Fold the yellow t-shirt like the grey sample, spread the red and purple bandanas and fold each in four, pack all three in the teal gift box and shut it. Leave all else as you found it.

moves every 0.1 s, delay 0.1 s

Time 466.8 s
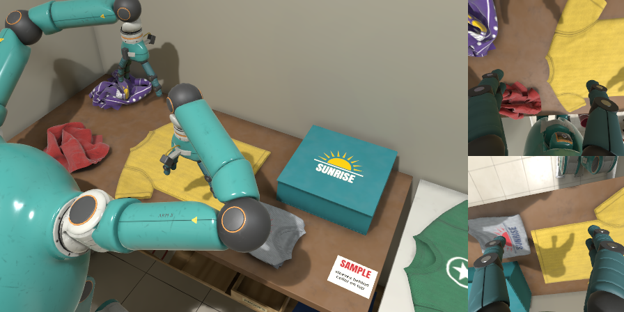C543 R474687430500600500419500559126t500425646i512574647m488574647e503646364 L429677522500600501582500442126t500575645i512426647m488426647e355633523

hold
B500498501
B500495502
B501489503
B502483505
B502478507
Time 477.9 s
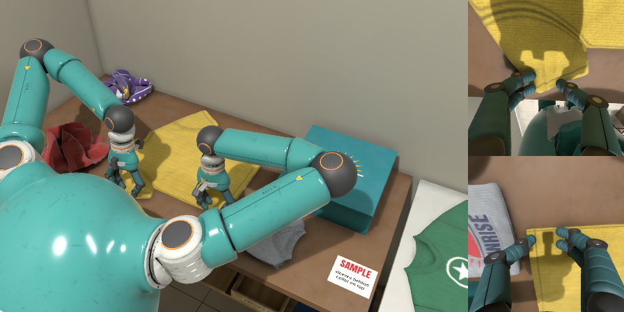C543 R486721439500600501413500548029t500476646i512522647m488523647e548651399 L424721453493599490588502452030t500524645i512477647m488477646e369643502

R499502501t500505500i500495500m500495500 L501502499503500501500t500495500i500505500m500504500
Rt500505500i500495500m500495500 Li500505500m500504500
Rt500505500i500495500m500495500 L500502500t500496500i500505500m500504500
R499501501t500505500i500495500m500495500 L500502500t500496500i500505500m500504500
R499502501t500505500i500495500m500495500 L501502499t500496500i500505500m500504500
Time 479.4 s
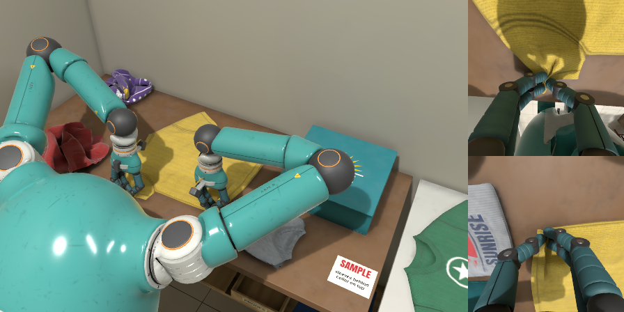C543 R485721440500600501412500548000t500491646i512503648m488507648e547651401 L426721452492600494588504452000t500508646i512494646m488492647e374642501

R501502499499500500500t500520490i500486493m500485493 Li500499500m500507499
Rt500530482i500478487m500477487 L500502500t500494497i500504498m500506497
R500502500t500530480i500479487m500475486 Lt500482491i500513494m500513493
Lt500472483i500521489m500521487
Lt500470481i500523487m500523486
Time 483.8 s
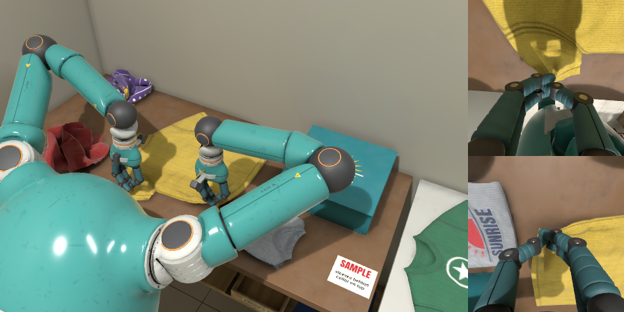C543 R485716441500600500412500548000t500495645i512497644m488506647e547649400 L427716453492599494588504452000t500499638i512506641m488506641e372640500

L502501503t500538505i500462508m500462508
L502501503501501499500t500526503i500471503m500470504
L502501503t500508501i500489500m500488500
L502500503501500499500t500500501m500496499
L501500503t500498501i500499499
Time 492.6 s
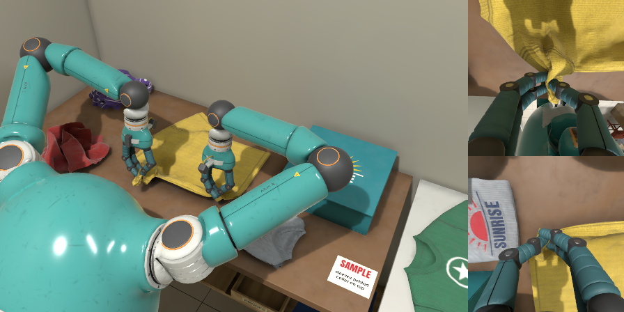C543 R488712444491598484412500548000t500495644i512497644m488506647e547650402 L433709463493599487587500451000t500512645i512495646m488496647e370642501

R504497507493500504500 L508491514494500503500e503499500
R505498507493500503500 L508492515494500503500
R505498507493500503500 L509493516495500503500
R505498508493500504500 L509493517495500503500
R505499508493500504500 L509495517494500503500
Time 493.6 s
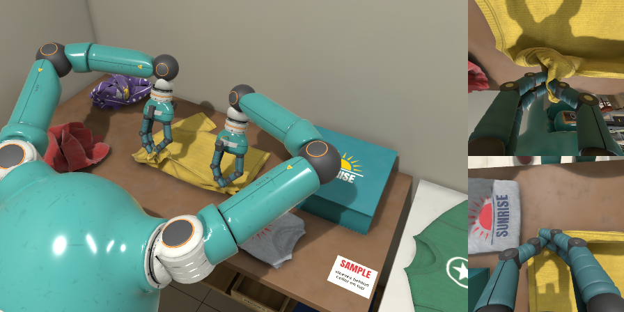C543 R493710452477588458412500548000t500495644i512497644m488506647e543654411 L442704479480591463588500452000t500512645i512495646m488496647e378647503

R505504507492500504500 L507507514492500504500
R504504507492500504500 L507508513492500505500
R504504507493500504500 L506508512492500505500
R504504506493500504500 L505508511492500504500
R504504505494500503500 L505507509494500503500
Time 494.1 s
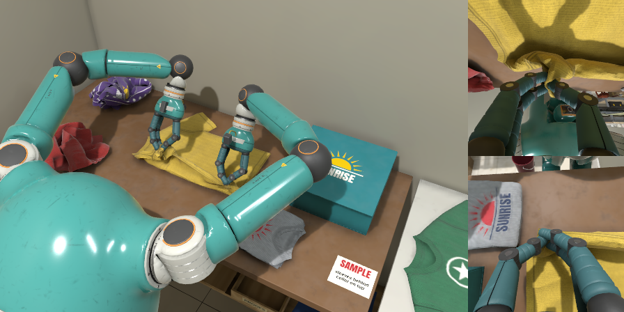C543 R495712455470579446412500548000t500495644i512497644m488506647e540659418 L445707486472582449587500452000t500510644i512495646m488497647e387654504

R503504505495500503500 L504507507496500503500
R502504505496500502500 L504507506497500502500
R502504504496500502500 L503507506497500501500
R502504504496500502500 L503507506497500501500
R503504504496500502500 L503507505497500502500
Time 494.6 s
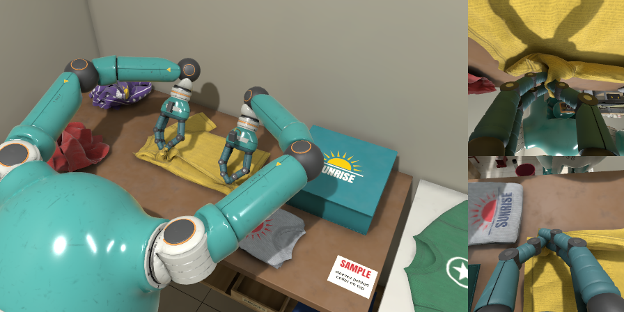C543 R496714458466572439412500548000t500495644i512497644m488506647e537664422 L447711490469576443588500452000t500510644i512495646m488497647e393659504

R503504503497500502500 L503507505498500502500
R502504503497500502500 L502506504498500501500
R501503502497500501500 L502506503498500501500
R501503502497499501500 L502506503498500501500
R501503502498500501500 L501506502498500501500
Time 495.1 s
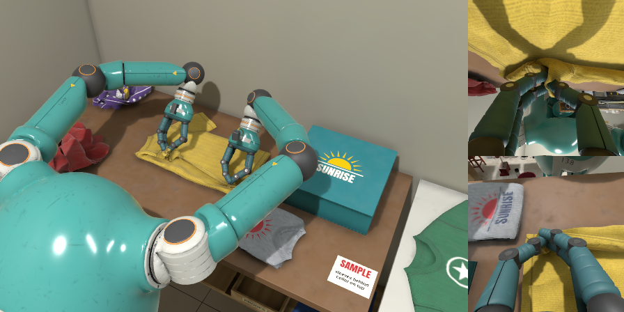C543 R497716459464567435412500548000t500496644i512497644m488506647e535667425 L449715492467572440588500452000t500510644i512496646m488497647e397663503

R501503502498500501500 L501505502498500501500
hold
hold
hold
Rt500524485i500486491m500479488 Lt500476486i500519489m500519488
Rt500506495i500503498m500494495 Lt500491494i500504496m500503495
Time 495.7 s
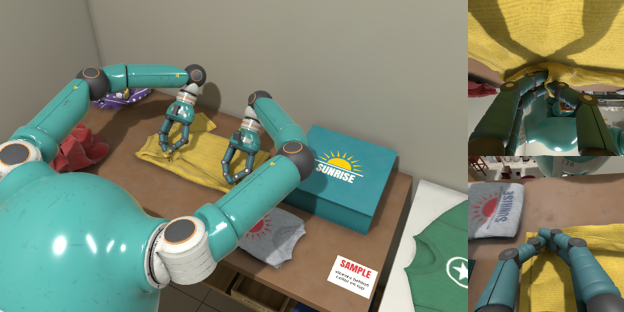C543 R498717460464565433412500548000t500496644i512497644m488506647e534669427 L449716492466571438587500452000t500510644i512496646m488497647e399666503

Rt500485500i500520501m500513498 Lt500510500i500485500m500484500
Rt500478502i500524502m500519500 Lt500517502i500479501m500478501
Rt500475503i500523503m500521501 Lt500520502i500478501m500478501
Rt500487501m500512501 Lt500511501i500488500m500488500
Rt500496500m500504500 Lt500503500i500496500m500496500
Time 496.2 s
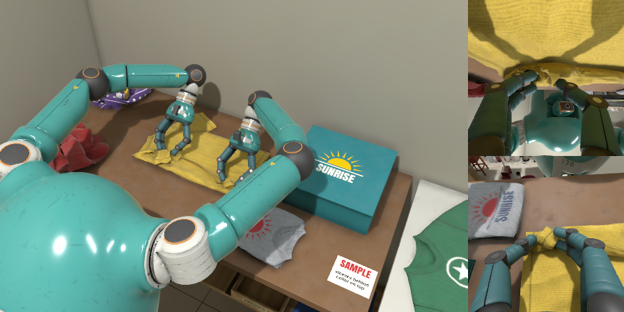C543 R498717460464565433412500548032t500474646i512522647m488525647e534669427 L449716493466571438588500452034t500527645i512475646m488475647e399665503

Ri500503500
Rt500501500
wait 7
R501499501501500500500 L500498501501500500500
R502495502503500499500 L501494503503500499500
R502492503505500497500e502489497 L502489504505500497500
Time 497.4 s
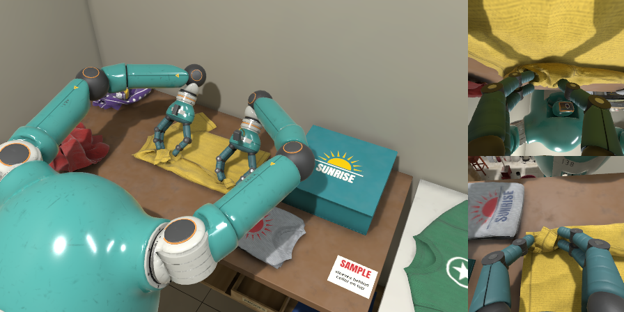C543 R498717460464565433412500548037t500473646i512526647m488526647e534669427 L449716493466571438588500452037t500528645i512474646m488473647e399665503

R502490504506501497500e502486496 L503487504506500497500e495484500
R502489505507501496500 L502486505506499497500e495484499
R503488505508500496500 L502486504507499496500
R503488505509500495500 L502487504508500495500
R503488505509500495500 L502486504509500495500
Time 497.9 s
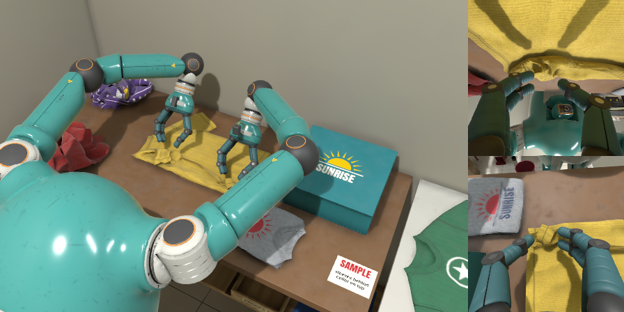C543 R499712463468575442412500548037t500473646i512526647m488526647e535661424 L450709495471580447588500452037t500528645i512473646m488473647e396658503

R503487505509500495500 L502485504509500495500
R503486505510500495500 L500485504509500495500
R503486504510500494500 L500486504509500495500
R502487504510500494500 L500487503509500495500
R502489504509500495500 L499488503509500495500
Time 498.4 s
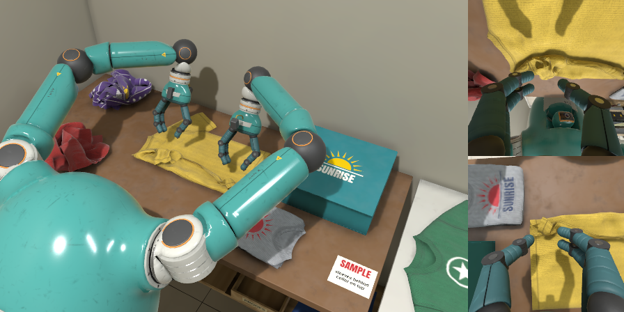C543 R501705466476587457412500548037t500473646i512526647m488526647e537654420 L451702498479590461588500452037t500528645i512473646m488473647e391650502

R502490504509500496500 L499489503509500495500
R502490503508500496500 L499491502508500496500
R501491503507500496500 L498492501507500496500
R501493502506500496500 L498494501506500497500e492489497
R501494502506500497500e501491493 L498495501505500497500e491490497
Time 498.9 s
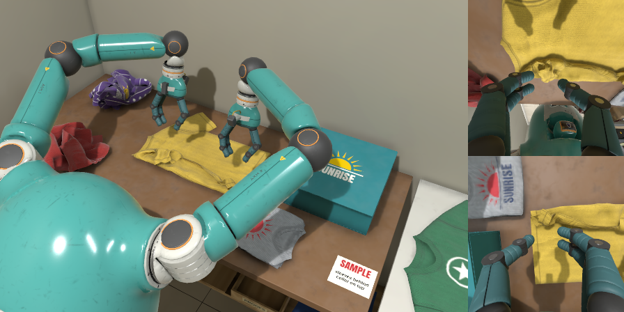C543 R502699468484595472412500548037t500473646i512526647m488526647e539649416 L451696499487596476588500452037t500528645i512473646m488473647e384644502

R501495501504500498500 L499497500503500498500e494496499
L500498501502500499500
hold
L500500500
hold
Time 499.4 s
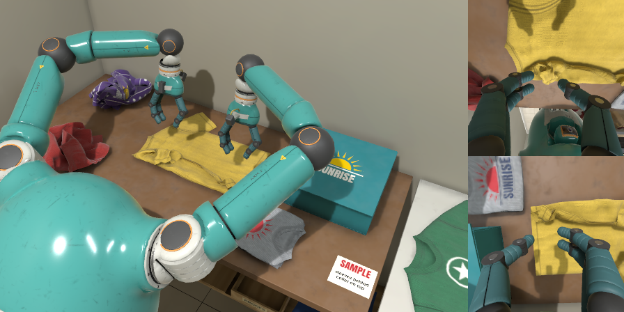C543 R503697469487597477412500548037t500473646i512526647m488526647e539647414 L450695500490598482588500452037t500528645i512473646m488473647e382642501

R499500499501503499500t500503500i500498500m500498500 L499500498500502500500t500498500i500502500m500502500
R498500496502507499500t500509497i500493498m500493498 L497500495502507499500t500489497i500508498m500508498
R498500494503510498500t500504499i500497499m500497499 L496501493503510498500t500497499i500503499m500503499
R497500493504511498500t500499500i500500501m500500501 L496501492503511498500t500489497i500509498m500509498
R497501493504512498500i500502501m500502501 L496501491503512499500t500504502i500498501m500498501
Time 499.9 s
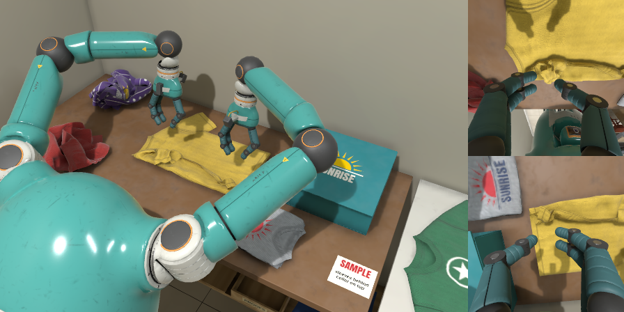C543 R502697467487597481417500556026t500479644i512522646m488522645e541646411 L449695498490598486583500445026t500521644i512478645m488478645e380641501

R497501494504512498500t500497501 L496501491504513499500
R496501494504513498500 L496501491504513498500
R496501493504514498500 L495502491504513498500
R497502493505514497500 L495503491504514498500
R497502493505514497500 L496503491504515498500
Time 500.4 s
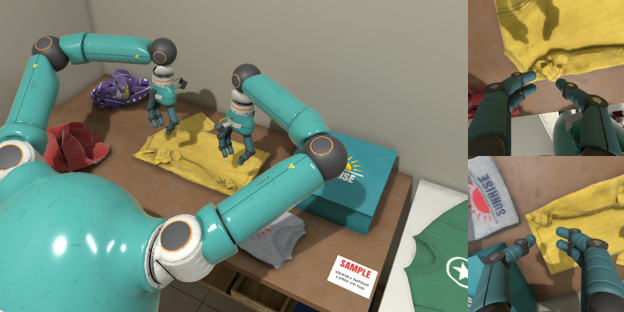C543 R500698464488599492433498574032t500475645i512524647m488524646e544645404 L447696494490599495568503426031t500525646i512477646m488477646e378641501

R497502493505515498500 L496503491504515498500
R496503493504516498500 L495504491504515498500
R497503493505516497500e502494489 L495504491504515498500e493497499
R497503493505515497500e501493489 L496504492505515497500e493497499
R497503493505516497500 L496505492505516497500e494499499
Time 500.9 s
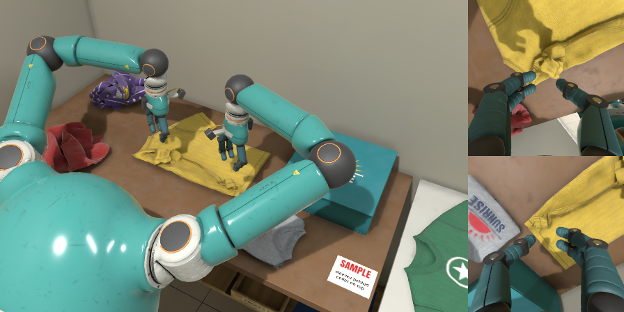C543 R498699461493600504457493590032t500475645i512524647m488524646e546643398 L445698489494600506544508410031t500525646i512477646m488477646e374640501

R497504494505516497500 L495506492505516498500
R497504494505516497500 L496505492505516498500
R497504494505517497500 L496505492504516498500
R497504495505517497500 L496506493504516498500
R497504495505516497500 L496507494505516498500
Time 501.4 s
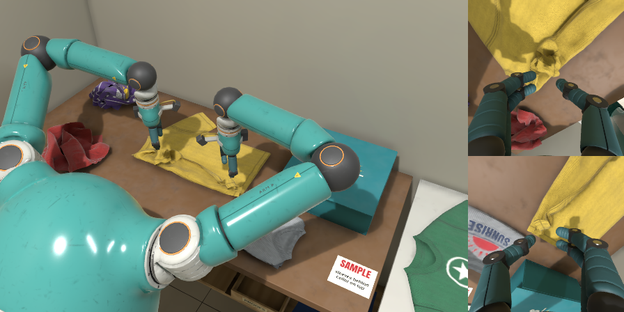C543 R497701457502599515485485598032t500475645i512524647m488524646e546641394 L443700485502599516515515402031t500525646i512477646m488477646e371641501

R498505495505516497500 L497506494505516498500
R498505496505516497500 L497506494504516497500
R498505496505514498500 L497506495504514498500
R498505496506512499500e499496498 L497507496505512500500e498499500
R499505496506511500500 L499507495506511500500
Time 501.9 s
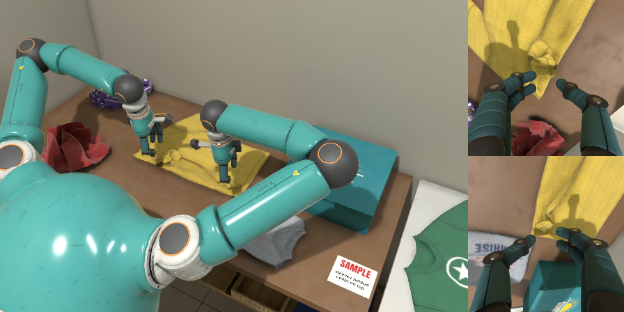C543 R496704455512597523513476596032t500475645i512524647m488524646e546639395 L441704482512597523487524404031t500525646i512477646m488477646e367643501

R499506497506510501500 L499508495506510500500
R499507497506509501500 L498509496506509501500
R499507497506509501500 L498509497506509501500
R499507497506509501500 L498509497505509501500
R499507498505508500500 L498509497505508500500
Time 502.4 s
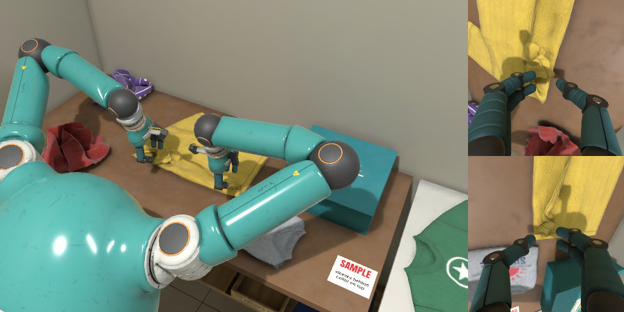C543 R495707453516594531531465588032t500475645i512524647m488524646e546639394 L441708479516594531469535412031t500525646i512477646m488477646e369643502

R499506499505507500500 L499508497505508500500
R500506498505507500500 L499508497505507501500
R500505498503506501500 L499506498503505501500
L500503499
hold
